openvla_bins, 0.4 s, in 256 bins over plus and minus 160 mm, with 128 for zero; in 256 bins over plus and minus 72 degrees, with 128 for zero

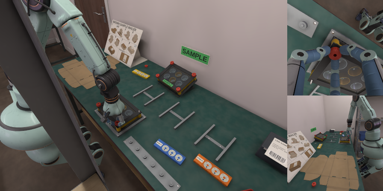R -129 131 800, 4 76 65, -68 -45 58, 20, tips 0 -19 145, 16 9 146, -15 9 146. Base. Camera 694, -4 -76 -65

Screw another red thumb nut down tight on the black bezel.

128 131 131 128 128 128 9 128 128 128 128 128 128 128 128 128 128 128 128
